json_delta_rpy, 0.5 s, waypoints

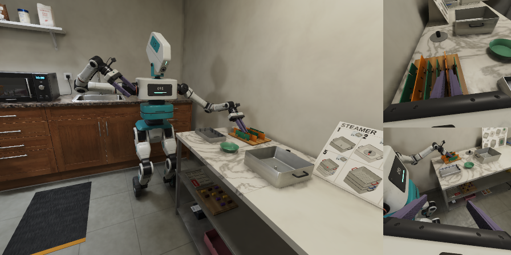R 314 -248 320, 19 73 -66, 89 -41 -20, 128. L 620 516 55, 76 6 -64, 8 -100 0, 14. Base. Camera 1523 -412 466, -84 44 -31, 45 89 5

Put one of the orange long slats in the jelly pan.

{"left": {"position": {"x": 0.0, "y": 0.0, "z": 17.0}, "grip": 0.00}}
